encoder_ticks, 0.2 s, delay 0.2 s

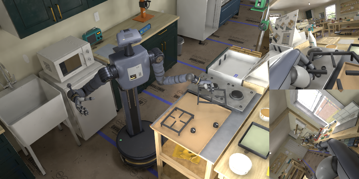R joints -39 31 78 133 112 -47 59, 328 -440 1259, 67 74 7, 74 -67 -1, 96, tips 15 -12 123, 21 106 124, 4 106 125, -13 107 122, -28 104 102. L joints -11 10 36 124 -4 -56 52, 426 537 960, 59 14 -79, -27 -89 -37, 0, tips 7 -48 120, 18 -44 121, 6 -46 61, -10 -44 55, -22 -42 51. Torso joints 755. Base. Camera 1506 -578 2269, -72 29 -63, 45 89 -11
1601,2395,2937,3556,3325,1516,2715,96,15,-12,123,21,106,124,4,106,125,-13,107,122,-28,104,102,1919,2156,2462,3457,2001,1407,2642,0,7,-48,120,18,-44,121,6,-46,61,-10,-44,55,-22,-42,51,755,0,0,2048

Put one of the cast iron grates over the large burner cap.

1602,2394,2938,3554,3329,1513,2712,96,15,-12,123,21,106,124,4,106,125,-13,107,122,-28,104,102,2022,2169,2423,3376,1779,1328,2816,0,28,-92,81,26,-14,97,6,-45,63,-10,-43,56,-21,-41,51,755,0,0,2048
